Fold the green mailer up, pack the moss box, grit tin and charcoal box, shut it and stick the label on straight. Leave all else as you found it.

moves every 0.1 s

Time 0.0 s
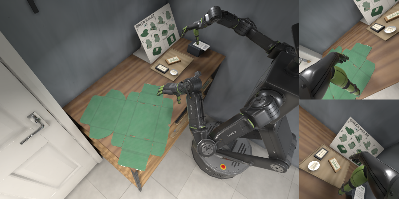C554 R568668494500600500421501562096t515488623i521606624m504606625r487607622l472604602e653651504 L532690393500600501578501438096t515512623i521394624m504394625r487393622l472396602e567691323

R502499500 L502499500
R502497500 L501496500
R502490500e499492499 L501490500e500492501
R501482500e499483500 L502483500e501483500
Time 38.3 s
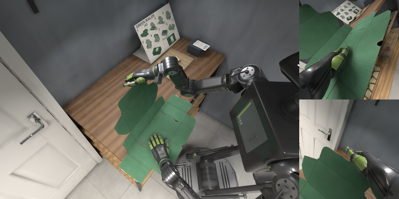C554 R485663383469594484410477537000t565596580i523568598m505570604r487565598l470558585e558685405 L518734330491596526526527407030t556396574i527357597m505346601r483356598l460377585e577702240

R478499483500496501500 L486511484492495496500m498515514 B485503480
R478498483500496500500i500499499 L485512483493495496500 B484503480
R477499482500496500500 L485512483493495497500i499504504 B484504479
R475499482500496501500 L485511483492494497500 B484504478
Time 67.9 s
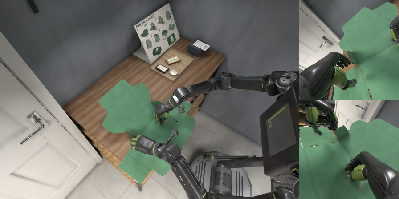C554 R519723369499595470400498498000t515542624i521551626m504549623r488545618l473553609e612684417 L493708330477596514583527452050t515486624i521421625m504421625r487420622l472418609e567692252

L505475487
L509468487
L514462490
L516460492
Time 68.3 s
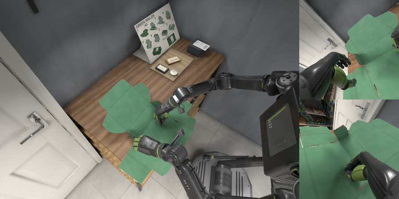C554 R519723369499595470400498498000t515542624i521551626m504549623r488545618l473553609e612684417 L498694324476596514583528452050t515486624i521421625m504421625r487420622l472418609e565689248

L511473496
L504490499
hold
hold
hold
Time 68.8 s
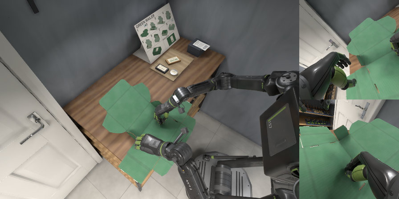C554 R519723369499595470400498498000t515542624i521551626m504549623r488545618l473553609e612684417 L500689324476596514583527452050t515486624i521421625m504421625r487420622l472418609e564687247

hold
hold
L500500501
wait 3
L522506500505502506500t500495500i500505500m500505500r500505500l500505500
L543514499509504512500
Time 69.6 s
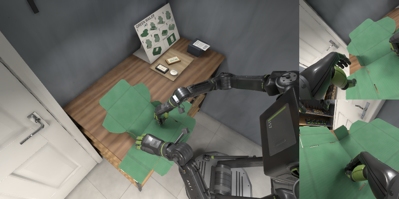C554 R519723369499595470400498498000t515541624i521551626m504548622r488545618l473553609e612684417 L502690324473595517582532452048t515485624i521422625m504422625r487421622l472419609e567689245

L553517497511505515500t500495500i500505500m500505500r500505500l500505500
Rt502519493i498489496m500499501 L552516498511505515500t500496500i500504500m500504500r500504500l500504500
Rt505533483i498481491m500495498 L552517499511506514500i500501500m500501500
Rt507539475i498476487m500492496 L551518499511506514500t501484497i499507499m500504499r500502500
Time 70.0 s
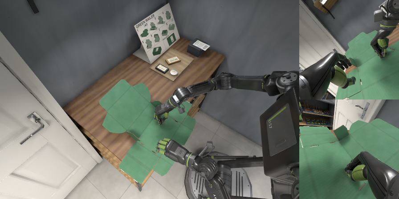C554 R519723369499595470400498498000t514545623i520552626m504549623r488546618l473553609e612684417 L524697323455583534568556454036t515479624i521427625m504427625r487427622l472426609e592701231

Rt507537476i498475487 L551518499511505515500t500494499i499502500m500502500
L549518500511505515500t501484496i500509499m500506499
Rt508533478m503493497 L543520500511505514500t499508502i500498501m500499501
Rt507528481i497478489m502494498 L536524501510505513500
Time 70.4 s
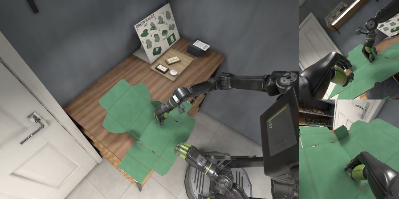C554 R519723369499596470400498498000t513550621i522550625m503548622r488545618l473553609e612684417 L543704322440564549551577461019t516467622i521434625m504431625r487428622l472426609e626706228

R506514500t505521487i498483492m501496499 L523530502509503511500i500495501
Rt502513492i499487495m500498500 L510534503508501509500
Rt502505496i501492497m500501501 L501536504507500507500
R505515500t500497499i501496499m500503502 L494533505506500506500
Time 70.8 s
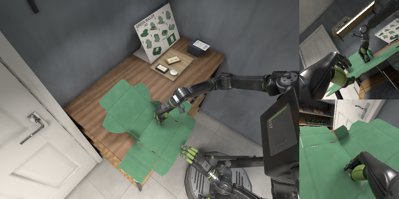C554 R519723369499595470400498498000t515549620i525549625m504548623r488546618l473553609e612684417 L549718323433549556538587469034t515478625i521429626m504429626r487428622l472426609e649708246

Rt499493501i498501500m499504503 L487522509504500504500
Rt498495501 L482511513502500502500e485509520
Ri499500500m499505503 L480503513e481508514
Rt499497500 L481498512e481506508
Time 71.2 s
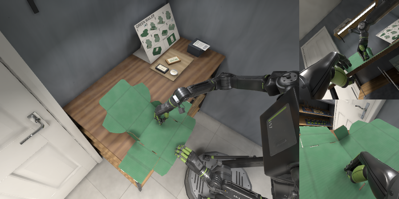C554 R519723369499595470400498498000t514545621i523550625m504548622r488545618l473553609e612684417 L542724327431543558534590472034t515478625i521429626m504429626r487428622l472426609e644711256

L488492508498501499500e484504497
L494486504497502497500
L495483503495503494500
Rm499506504 L494482503492504492500
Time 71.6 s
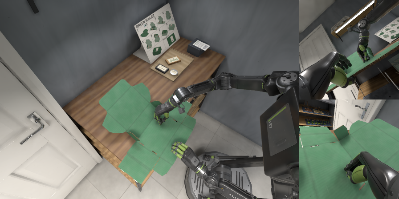C554 R519723369498595470400498498000t514544620i523551626m504548622r488546618l473553609e612684417 L538719330435549558537587468035t515479625i521429626m504429626r487428622l472426609e636712249

L492483504489504490500
L489485504488504488500t500497499
L487487504487504487500t500495499
L486489505486503487500t500493499
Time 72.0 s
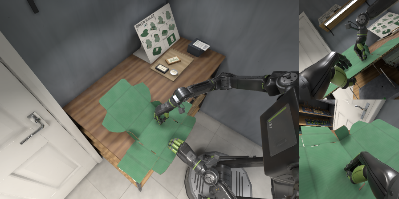C554 R519723369498596470400498498000t514544620i523551626m503549623r488546618l473553609e612684417 L535713333449568553548573452039t516482625i521429626m504429626r487428622l472426609e606705228

L486490506485503488500t499492499
L486490508485504488500t499491499
Rm499504503 L484491510486504488500
L483492511486504488500t498491499
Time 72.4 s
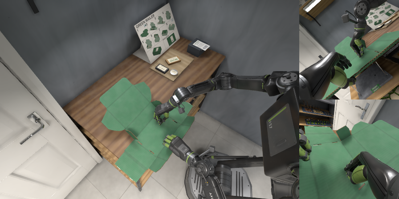C554 R519722369498596470400497498000t514543620i523551626m503550623r488547619l473553609e612684417 L531711336466586539557551436037t516481624i521429626m504429626r487428622l472426609e579691227

L483493513486505488500t498491499
Ri500499500 L482494514486505489500t498490499
L482496514489504491500
Rt500506498i499496498m500500501 L483498514492503494500t498489499
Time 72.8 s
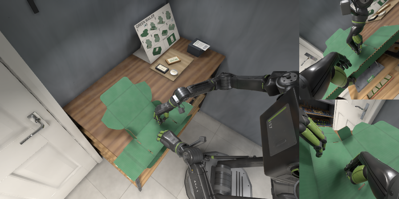C554 R519722369498596470400497498000t513542620i523550626m503551624r488547619l473553609e612684417 L525711340484596522559527424037t516481625i521429626m504429626r487428622l472426609e563681236

Rt503522490i498487495m500496499 L484500514494502495500
Rt504526487i498485493m500494498 L485501513495501496500t497489498
Rt502515493i497491496m500496499 L486504511496501498500t497490498
R507516500t501503498i500497499m501499501 L488506510497501499500t497491498
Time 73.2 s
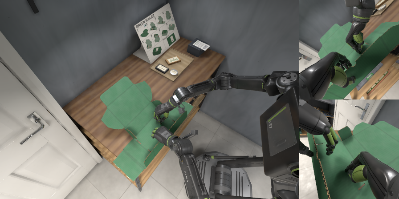C554 R519722369498595470400497498000t511550618i519546624m501551623r488547619l473553609e612684417 L520712344491599513558516420032t516476624i521429626m504429626r487428622l472426609e557678244

Rt501496501i504502501m501501502 L489507509499500499500
Rt499491502i501505502 L491506507499500499500t496493499i500501500m500501500r500501500l500501500
Ri501504501 L498501502t496494499
Ri501504501m500502502 L506497497500499500500t497497500r500504500l500504500
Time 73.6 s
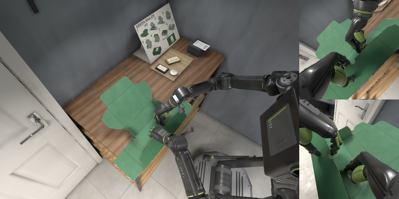C554 R519722369498595470400497498000t513548618i523547625m503550623r488547619l473553609e612684417 L517714346493599510559513420029t516473624i521429626m504429626r488429622l472427609e556677248

R507515500 L510495494500498500500t498499500i500501500m500502500r500502500l500502500
Ri502505502 L510496493499499499500t499500500i500501500m500501500r500504500l501504500
Rt498494501 L510499494499499499500t501495499i500504499m500502499r500505500l501505500
L510501495499498499500t501494499r500504500
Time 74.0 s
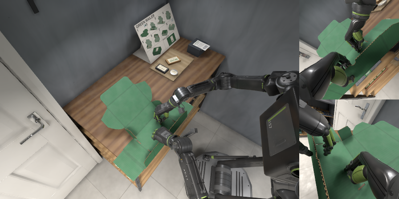C554 R519722369498595470400498498000t513547618i524548625m503550623r488547619l473553609e612684417 L521712342493599508561511421026t515473624i521431625m504431625r488433622l473431609e557677244

Ri502504501 L510501496499498499500t501493498i500504499m500502499r500503500
L509501496499499499500t501493499i500503500m500502500l500501500
Ri500501500 L506501497499499499500t501493499i500503500
Ri499502501 L504500499t501493499i500503500m500502500r500501500l500501500
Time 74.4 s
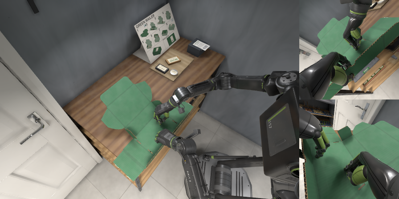C554 R519722369498596470400498498000t512542619i524548625m503550623r488547619l473553609e612684417 L525713339495600506563508423017t515466623i521436625m504433625r488436622l473434609e558678243

Ri499502501 L503500500500499499500t501492498i500504499m500503500r500502500l500503500
L502500499t501492497i500505499m500504499r500503500
Rt498499501i499499500m500502502 L502499499499499499500t501491497i500505499m500504499l500503500
L502499499t501491497r500502500
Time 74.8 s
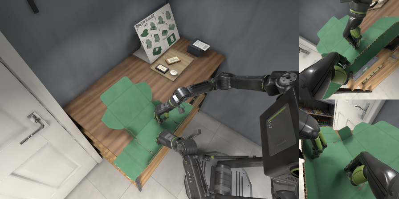C554 R519722369498596470400498498000t512542619i523549625m503550623r488547619l473553609e612684417 L526713338496600506564507424006t516461622i521441624m504437624r488439622l473437609e559678242

Rt498500501 L502499499t501492497i500503499m500502499
Ri499499500 L502500498499499500500t501491497i500503499m500503500r500502500l500502500
L502500498i500505499
L502500499499499499500t500491497i500506498m500502500
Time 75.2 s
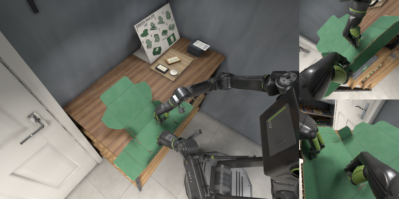C554 R519722369498595470400498498000t511542620i522549625m503550623r488547619l473553609e612684417 L526714337496600505565506424001t516457621i521442624m504441624r488441622l473439609e559678242

Lt500490496i499508497m500503499r500502500l500502500
L501499500t500491497i499508498
hold
Ri499500500 Lt501490496m500501500r500501500l500501500
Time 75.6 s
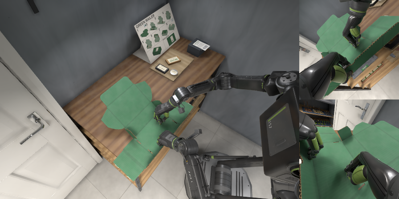C554 R519722369498595470400498498000t511542620i522548625m503550624r488547619l473553609e612684417 L527713337497600504566505425000t516457622i520442624m504443623r488443622l472441609e559678242

L500500500t501489496i500509497m500501500r500502500l500501500
Lm500502500l500501500
L501500500t501486494i500510496l500501500e506511504
L501500501500501500500t502482492i499512495m500503499e514523509
L502500502t502479490i499514494m500504498e519529514
